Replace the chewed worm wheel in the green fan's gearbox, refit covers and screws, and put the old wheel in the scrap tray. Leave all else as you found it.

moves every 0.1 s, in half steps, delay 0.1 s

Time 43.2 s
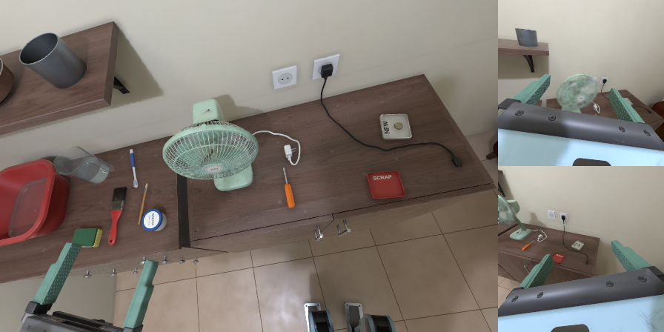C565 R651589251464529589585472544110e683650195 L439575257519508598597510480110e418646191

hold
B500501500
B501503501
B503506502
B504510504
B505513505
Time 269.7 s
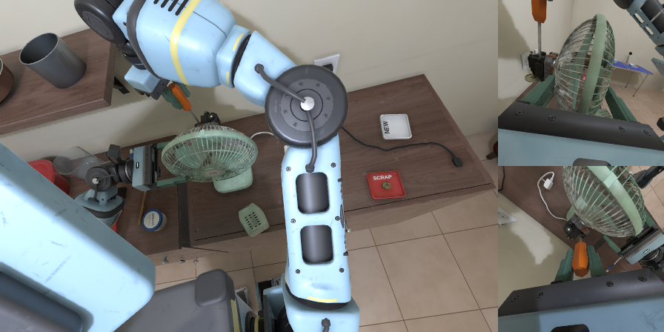C565 R444597340500600504446503416025e507564299 L436628315599507514514502401094e347656246

R500516502498618504500e502490494
R500516502498618504500
R500516502498616504500
R500516502500616504500e502490494
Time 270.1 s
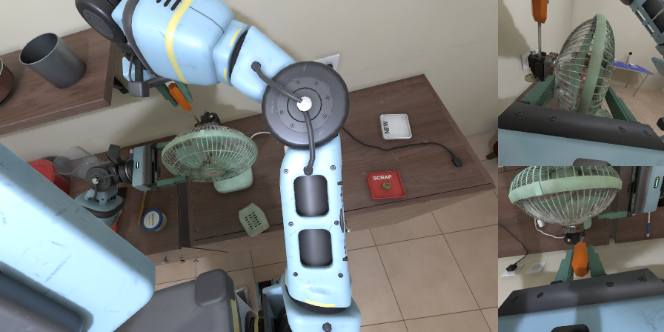C565 R444598340500600504401500487025e507561298 L436628315599507514514502401094e347656246

R500516502500616504500e500486492
R500514502498616504500e500488492
R500516502498618504500e500490494
R500516500500618504500e500486492
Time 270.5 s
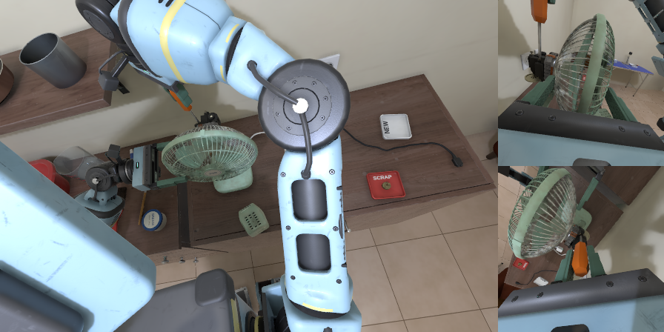C565 R445598340499600504433497574025e507557295 L436628315599507514514503401094e347656246

R500516500500614504500e498486492
R500516502498578502500
R500514502498532500500
hold
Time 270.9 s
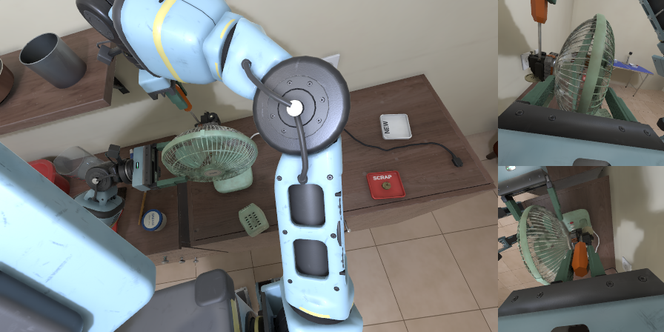C565 R445598340499600504490496599025e506555294 L436628315599507514514503401094e347656246

R500514502498504500500
hold
R500514502498500500500
R500510502498482498500
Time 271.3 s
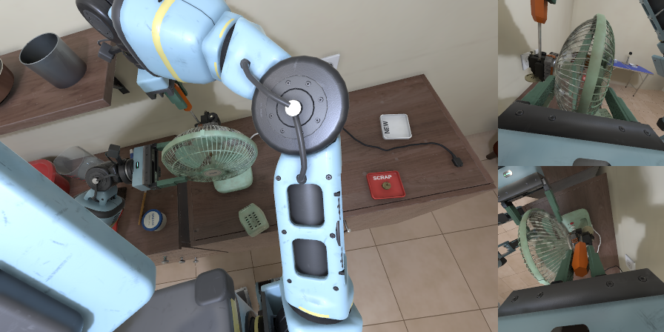C565 R445598340499600504493496600025e506555294 L436628315599507514514502401094e347656246

R500504502498460498500
R500504502498430498500
R500504502498402498500e502514510
R498504502498390496500
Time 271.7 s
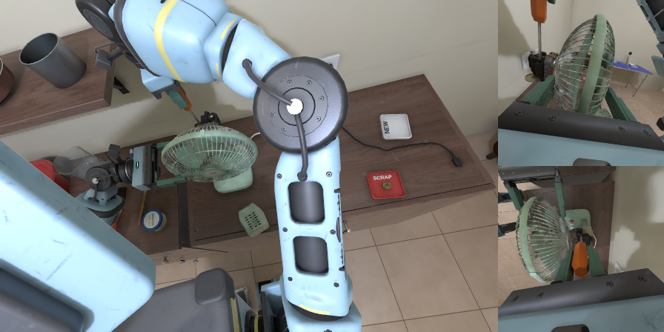C565 R445598340500600503463497593025e507557295 L436628315599507514514502401094e347656246

R498502502500386496500
R498504502498384496500e500514508
R500504502498386498500
R498504500500386498500
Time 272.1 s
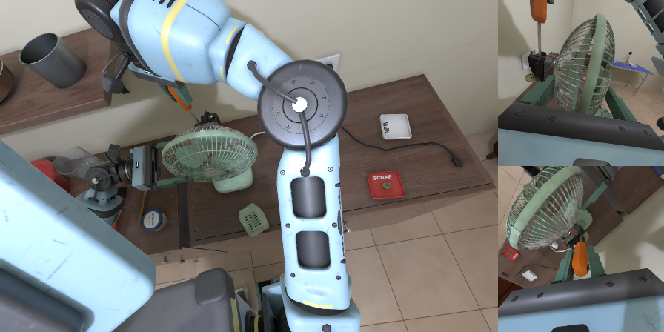C565 R444598340500600503405499533025e506560297 L436628315599507514514503401094e347656246

R498504500500386498500e504514508
R498504502498386496500
R498504502498384496500
R498504500498384498500e502516508
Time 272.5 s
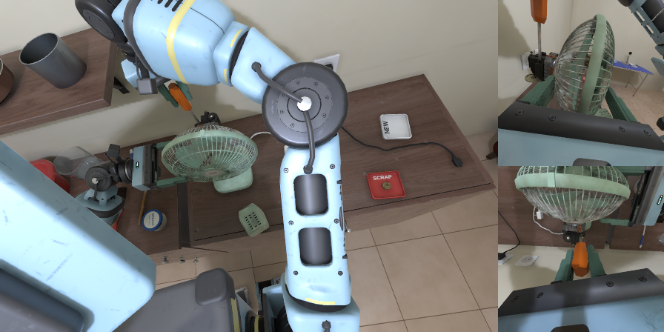C565 R444598340500600503414502449025e507563299 L436627315599507514514503401094e347656246

R498504500498386498500
R498504500498386498500e502514506
R498504500498384498500
R498504500500384498500e502510506
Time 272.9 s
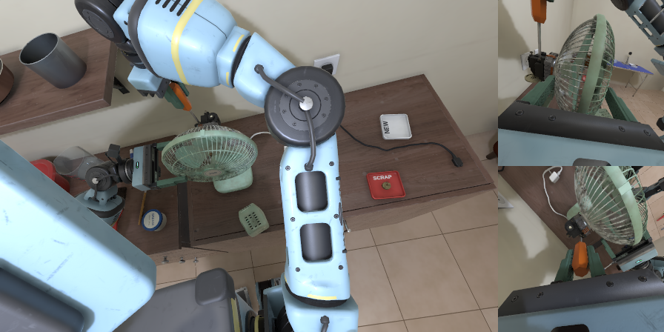C565 R444598340500600503484503401025e506566300 L436627315599507514514502401094e347656246

R498504498500386498500
R498504500498386498500
R498504500498384496500e498510504
R500504500498384498500
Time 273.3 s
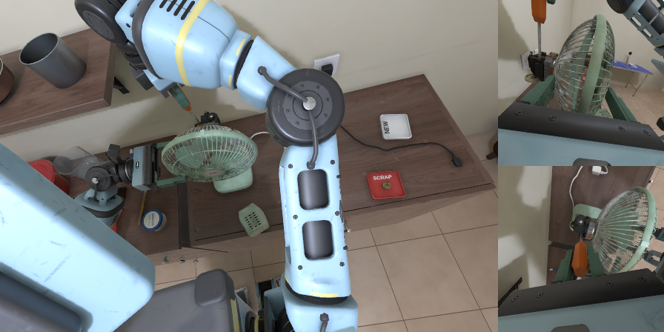C565 R444598340500600503565503424025e507569302 L436627315599507514514502401094e347655246

R500504500498386498500
R500504500498386498500e502510504
R500504500498390496500
R498508500500442498500e502494498
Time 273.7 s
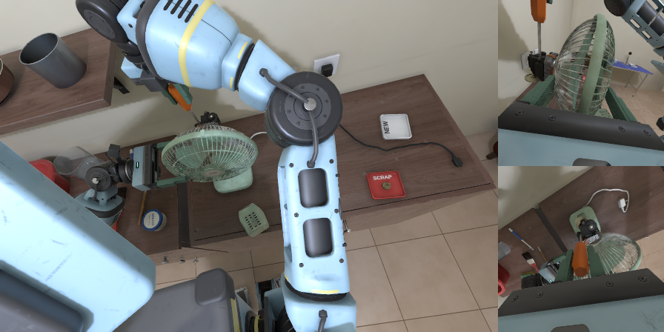C565 R445598340500600503600500501025e506571302 L436628315599507514514502401094e347656246

R498514500500512500500e508484492
R500514500500568504500e508488496
R498514500498600504500e504496498
R498514502498612504500e502498498
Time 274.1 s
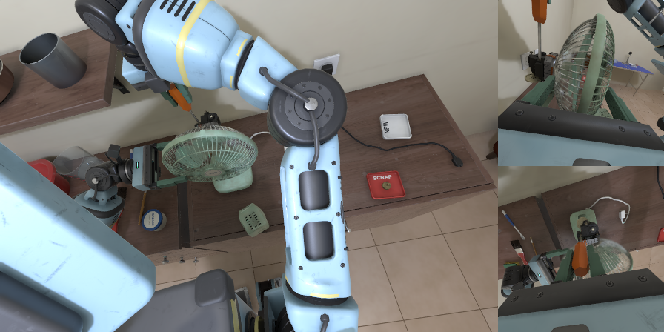C565 R445598340500600505600500504025e507568301 L436627315599507514514503401094e347656246

R498514502498616504500e500496498
R498514502498616504500e502494496
R498514502498616504500e500492496
R498514502498618504500e502492494
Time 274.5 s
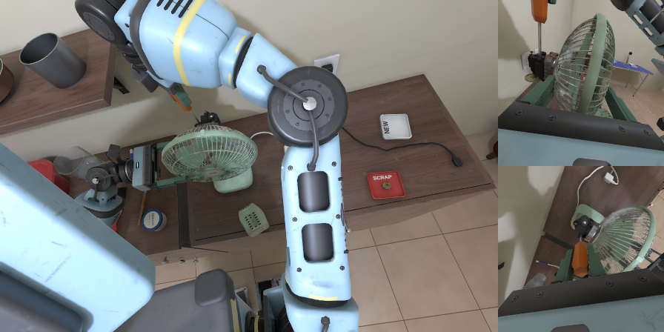C565 R444598340500600504570503429025e507566300 L436628315599507514514503401094e347656246

R498514502498618504500e504494494
R498514502498616504500e502494496
R498514502498616504500e502494496
R500514502498616504500e502494496
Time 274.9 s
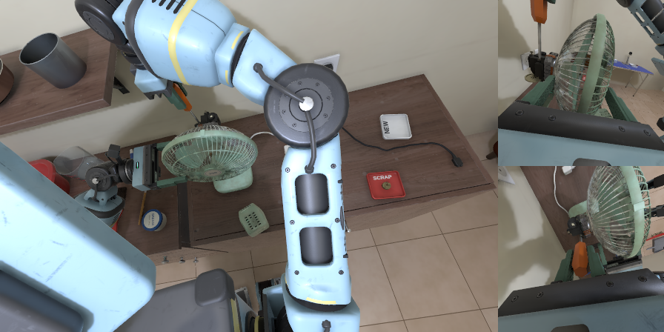C565 R444598340500600504491504400025e507563299 L436628315599507514514503401094e347656246

R500514502498616504500e500490494
R500514502500618504500e500486492
R500514502500618504500e500488494
R500514502498614504500e500490494
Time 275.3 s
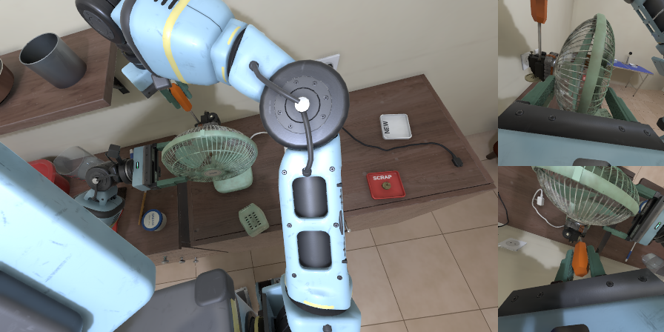C565 R444598340500600504418502442025e507560297 L436628315599507514514502401094e347656246

R500514502498608504500e502496496
R500514502500610504500
R500514502500614504500
R500514502498616504500e498488492
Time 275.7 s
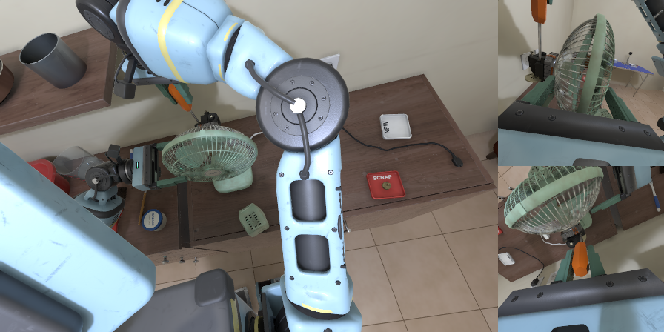C565 R444598340500600504402499521025e507557296 L436628315599507514514502401094e347656246

R500514502498616504500e498484488
R500514500500616504500e498484490
R500514500500616504500e498486490
R500514500498588502500e496490492
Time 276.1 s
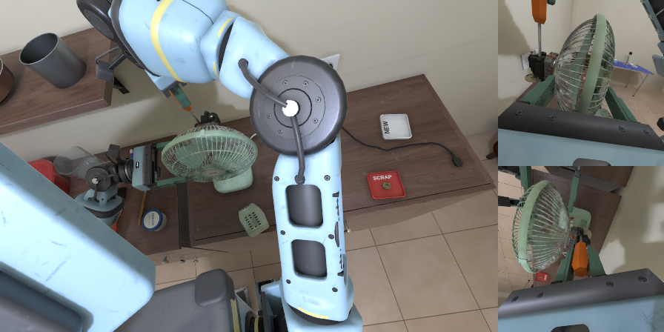C565 R445598340499600504451496587025e506554293 L436628315599507514514503401094e347656246

R500514502498542500500
hold
hold
R500508502498480500500
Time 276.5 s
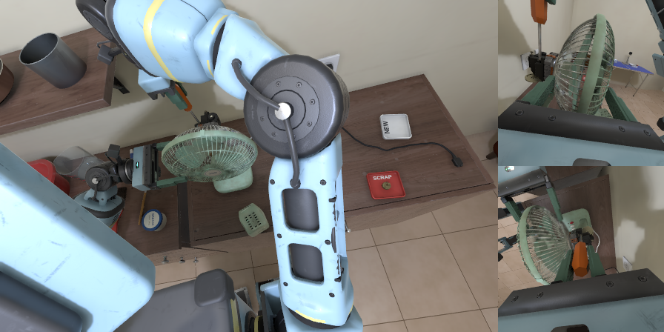C565 R444598340500600504488496599025e505552292 L436628315599507514514503401094e347656246

R500504502498452498500
R500504502498422498500
R500504502498400498500e504516512
R500504502498390496500
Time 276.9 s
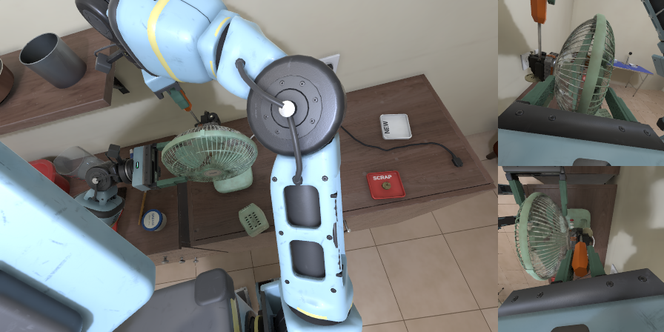C565 R444598340500600503455497589025e506554293 L436628315599507514514502401094e347656246

R498504502500388496500
R500504502498388496500e504516510
R500504502498388498500
R498504502498388498500
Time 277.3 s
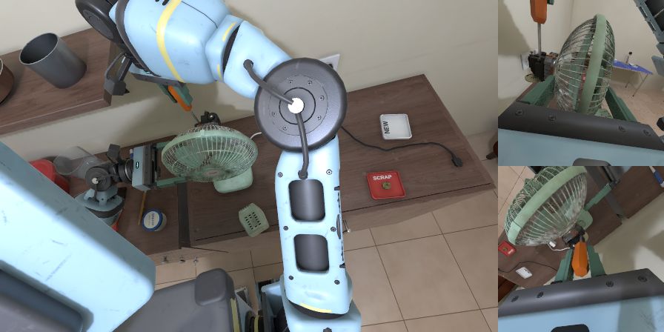C565 R444598340500600503403499525025e506558296 L436628315599507514514503401094e347656246

R498504500500388496500e500514508
R498504500500388498500
R498504500498388498500e502514508
R498504502498386496500
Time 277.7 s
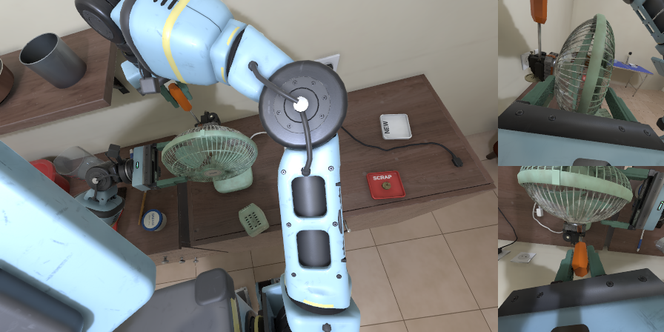C565 R444598340500600503417502444025e507561298 L436628315599507514514502401094e347656246

R498504500500386496500
R498504500500388498500e504512506
R500504500498388498500
R500504500498388498500
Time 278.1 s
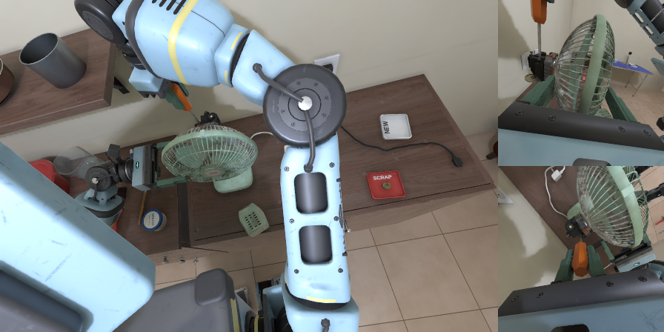C565 R444598340500600504488503401025e507564299 L436628315599507514514502401094e347656246

R500504500498388498500e502510506
R498504500498388496500
R498504500498386496500
R500504500498386498500e502514506
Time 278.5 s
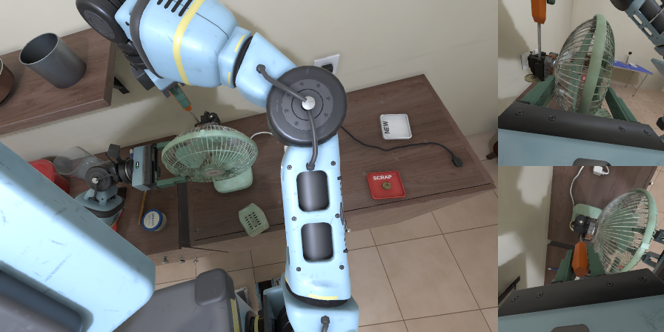C565 R444598340500600503567502426025e507566301 L436627315599507514514503401094e347655246

R500504500498388498500
R500504500498388498500
R500504500498398498500e504508502
R500510500500458500500e508490496
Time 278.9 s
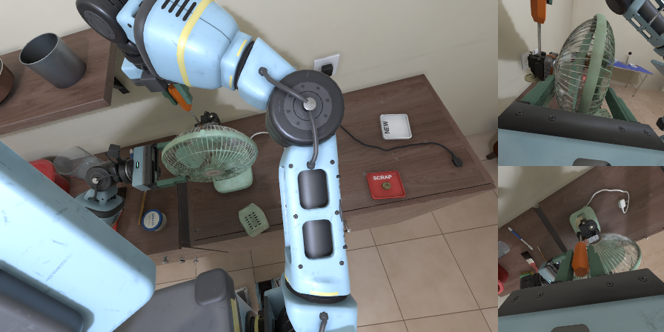C565 R444598340500600503600500502025e507570302 L436628315599507514514502401094e347656246

R498514498500526500500e506488494
R498514500498576502500e504490494
R498514500498602504500e502490496
R498514502498614504500e500492496
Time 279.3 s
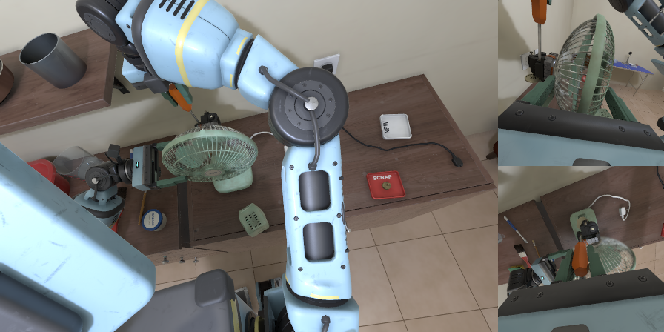C565 R444598340500600504600500497025e508566301 L436627315599507514514503401094e347656246

R498514502498616504500e500494496
R498514502498616504500e500494496
R498514502498618504500e502492494
R498514502498618504500e502492494
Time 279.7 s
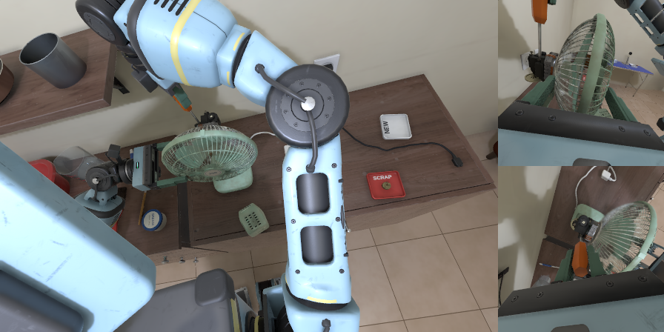C565 R444598340500600504564503423025e507564299 L436628315599507514514502401094e347656246

R498514502498616504500e502492494
R498514502498616504500e498492496
R500514502498618504500e500490494
R500514502498618504500e502492494
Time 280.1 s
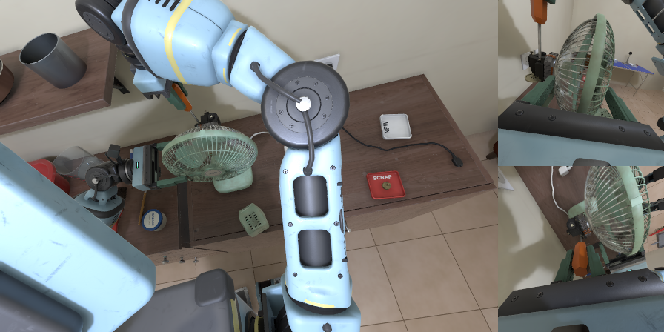C565 R444598340500600504483504401025e507561298 L436628315599507514514503401094e347656246

R500514502500616504500e500490494
R500514502500612504500e502494496
R500514502498608504500e502496496
R500514502498610504500e500492494
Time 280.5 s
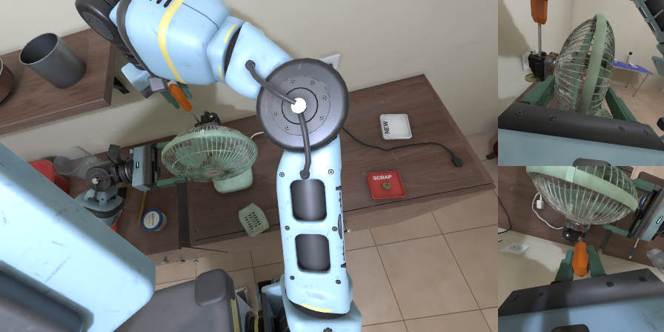C565 R444598340500600504415502448025e507558296 L436628315599507514514503401094e347656246

R500514502498616504500e498490494
R500516502500618504500e498488492
R500514500500616504500e498486490
R500516502500616504500e496486490
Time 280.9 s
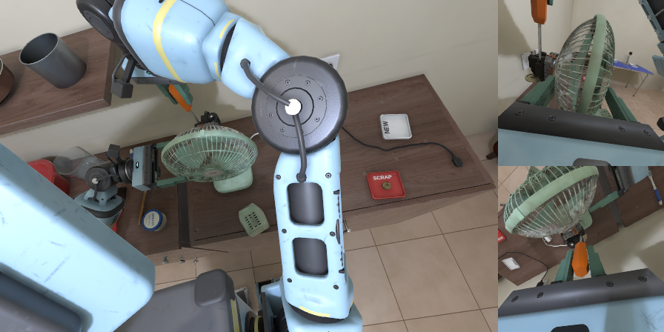C565 R444598340500600504404499528025e506555294 L436628315599507514514502401094e347656246

R500516502498616504500e494484488
R502514502498616504500e494484488
R502516502498614504500e492486490
R500516500498578502500
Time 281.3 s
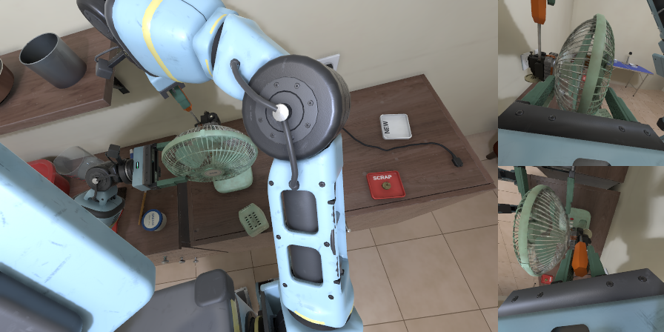C565 R445598340499600504459496591025e505551291 L436627315599507514514503401094e347656246

R500516500500534500500
hold
hold
R500510504496478498500e504520516
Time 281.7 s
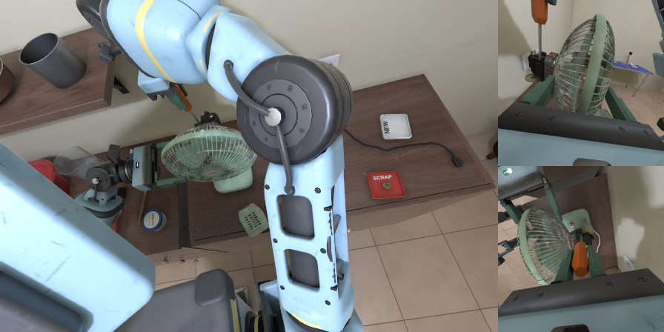C565 R445598340499600504492496600025e504549289 L436628315599507514514503401094e347656246

R500504504496452498500e510536528
R500504504498426498500
R500504502498404498500
R500504502500394498500
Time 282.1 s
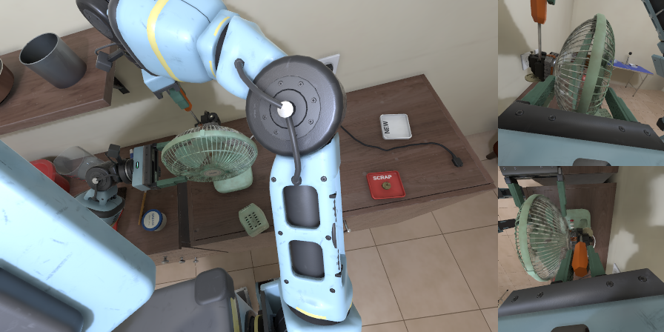C565 R444598340500600503459497591025e505554293 L436628315599507514514502401094e347656246

R500504502500392498500
R498504502500392496500e500510508
R498504502498394496500
R498504502498394496500e500512506
